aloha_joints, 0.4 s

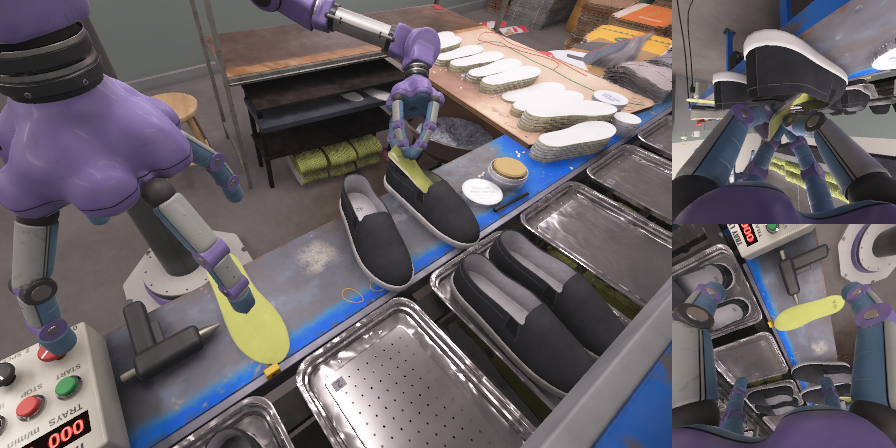R joints 45 -6 73 103 161 13, 693 -199 285, 0 0 -100, -13 99 0, 195, tips 0 -110 179, 109 0 179, 0 109 179, -109 0 179. L joints 32 25 43 -126 88 13, 718 360 110, 42 -72 -55, 45 70 -56, 0, tips 0 6 178, 18 1 178, 1 -7 178, -11 -1 179. Camera 966 -258 564, -40 54 -74, 79 61 1
[0.553, 0.442, 0.757, -2.197, 1.531, 0.234, 0.00, 0.000, 0.006, 0.178, 0.018, 0.001, 0.178, 0.001, -0.007, 0.178, -0.011, -0.001, 0.179, 0.783, -0.113, 1.266, 1.795, 2.818, 0.227, 1.00, 0.000, -0.110, 0.179, 0.109, 0.000, 0.179, 0.000, 0.109, 0.179, -0.109, 0.000, 0.179]

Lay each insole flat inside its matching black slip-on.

[0.550, 0.418, 0.808, -2.286, 1.491, 0.210, 0.00, 0.000, -0.019, 0.159, -0.018, 0.000, 0.152, 0.000, 0.029, 0.148, 0.028, 0.000, 0.148, 0.783, -0.112, 1.265, 1.798, 2.816, 0.229, 1.00, 0.000, -0.110, 0.179, 0.109, 0.000, 0.179, 0.000, 0.109, 0.179, -0.109, 0.000, 0.179]
